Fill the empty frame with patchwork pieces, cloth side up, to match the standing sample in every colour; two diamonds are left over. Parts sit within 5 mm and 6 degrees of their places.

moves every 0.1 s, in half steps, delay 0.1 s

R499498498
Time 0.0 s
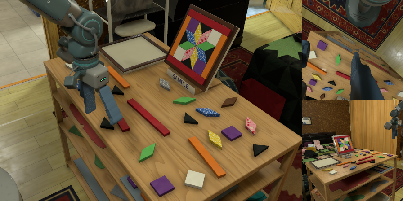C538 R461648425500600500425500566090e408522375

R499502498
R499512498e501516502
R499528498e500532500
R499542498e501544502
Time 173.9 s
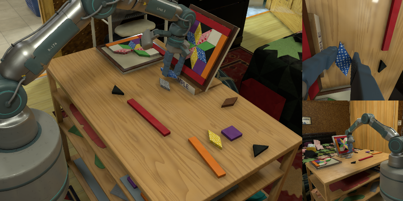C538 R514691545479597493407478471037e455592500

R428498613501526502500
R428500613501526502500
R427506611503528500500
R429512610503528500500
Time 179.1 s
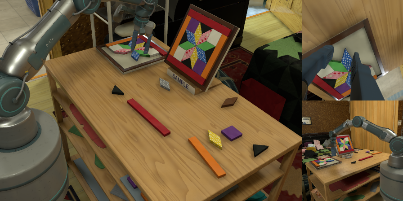C538 R485690590478597505404477517046e442596517

R560490384498496501500
R560496384500496500500
R562498382500496500500
R562496382497494500500
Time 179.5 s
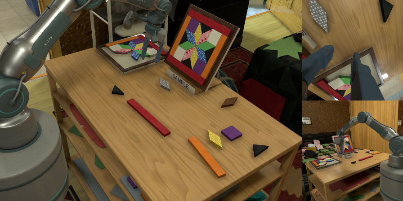C538 R496689569477597505404477514046e446589507

R560498384497494500500
R560498384
R560498384499496498500
R562498385499496498500
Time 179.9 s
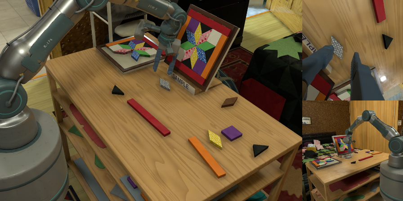C538 R509689544477597504403476511046e452585495

R559498385497496500500
R559498385497496500500
R559496385499494498500
R560498384499494498500
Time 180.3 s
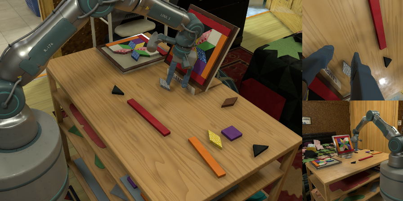C538 R523689520477597503403476508046e459585484

R560498384499496498500
R560500386499496498500
R559508385499496498500
R559516385497496500500
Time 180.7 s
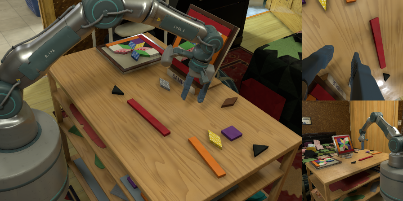C538 R536690495477597502403477505046e466588472

R559528385497496500500
R559534388499496498500
R554536395499496498500
R546532407499496498500
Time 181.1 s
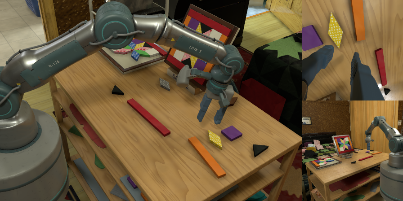C538 R549696471476597502403476502046e475598461

R531522436
R516510467
R505500490
hold
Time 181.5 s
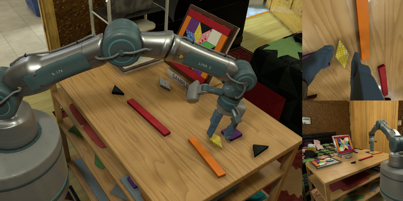C538 R555701459476597501403476501046e480607454

hold
R497498500
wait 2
R496496501
hold
R496496501
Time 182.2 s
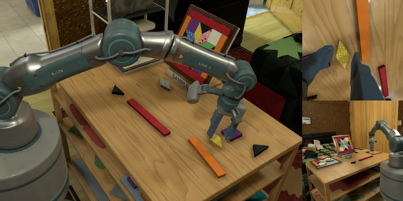C538 R555701459477597501403477501046e480607454

hold
hold
R496498501
R496502501
R494508502
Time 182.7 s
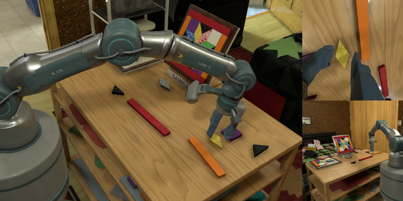C538 R555701460477597501403477501046e480607454

R493516504499502498500
R494522502
R496524501
R497524500
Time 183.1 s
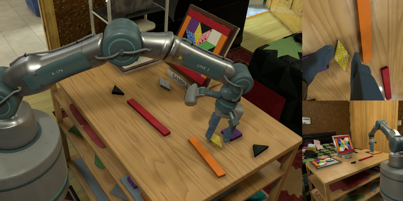C538 R554705460477597500403477502046e480607455

R497520500
R497512500
hold
R499498498
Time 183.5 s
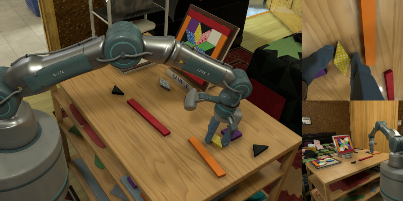C538 R554709460477597500403477502046e481610455

R500496500500500500488
hold
hold
hold
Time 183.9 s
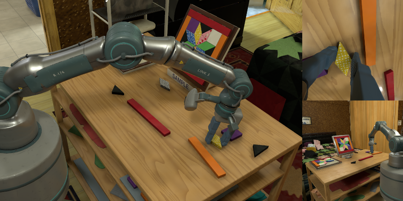C538 R555709460477597500403477502038e481610455

hold
R497498500500500500496
hold
hold
R497492500
